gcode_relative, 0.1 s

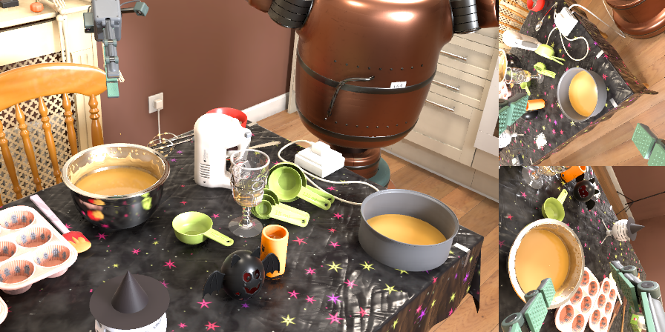R 525 -654 289, 75 18 -63, 61 15 78, 82. L 656 238 329, -11 -63 -77, 15 75 -64, 138. Camera 1807 -399 857, -86 4 -51, 1 100 6

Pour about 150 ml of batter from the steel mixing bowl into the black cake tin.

M2
